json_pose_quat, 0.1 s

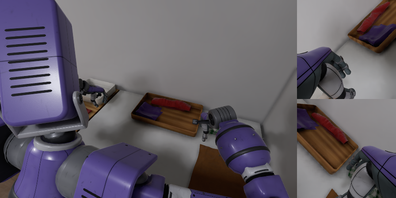R 511 -328 902, 0 0 -100, 97 26 0, 46, tips 15 5 124, 15 88 126, 6 43 74, -10 41 66. L 489 242 912, 0 0 -100, -97 25 0, 33, tips 15 -23 124, 23 -71 125, 6 -71 125, -10 -40 66. Base. Camera -20 -310 1468, 71 34 -61, 41 -91 -3
{"right": {"position": [0.511, -0.328, 0.902], "rotation": [0.000, -0.608, -0.794, 0.000], "gripper": 0.046, "thumb": [0.015, 0.005, 0.124], "index": [0.015, 0.088, 0.126], "middle": [0.006, 0.043, 0.074], "ring": [-0.010, 0.041, 0.066]}, "left": {"position": [0.489, 0.242, 0.912], "rotation": [0.001, 0.611, -0.792, -0.001], "gripper": 0.033, "thumb": [0.015, -0.023, 0.124], "index": [0.023, -0.071, 0.125], "middle": [0.006, -0.071, 0.125], "ring": [-0.010, -0.040, 0.066]}, "base": [0.000, 0.000, 0.000]}

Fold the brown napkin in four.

{"right": {"position": [0.508, -0.328, 0.904], "rotation": [-0.001, -0.608, -0.794, -0.001], "thumb": [0.015, 0.006, 0.124], "middle": [0.006, 0.043, 0.075]}, "left": {"position": [0.487, 0.242, 0.913], "rotation": [-0.001, 0.611, -0.792, 0.001]}, "base": [-0.047, -0.004, 0.000]}
